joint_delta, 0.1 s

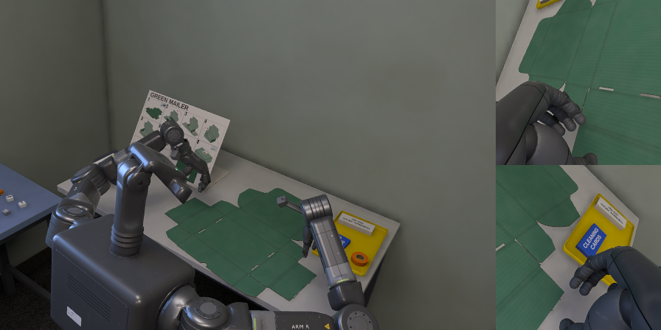R joints 88 47 -59 104 66 -91 42, 548 -211 143, -10 -1 -99, 98 14 -10, 36, tips 15 21 124, 23 72 125, 6 72 125, -10 40 66, -22 39 60. L joints 77 47 -44 85 81 -90 -18, 570 275 115, -9 9 -99, -67 73 13, 36, tips 15 -21 124, 21 -72 125, 4 -72 125, -12 -73 122, -27 -75 109. Torso joints 189. Base. Camera -412 -587 1016, 72 47 -52, 60 -80 10

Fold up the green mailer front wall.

R479449473414462531477501t500500500i500500500m500500500r500500500l500500500 L532440478335479508362499t500500500i500500500m500500500r500500500l500500500 B500500500
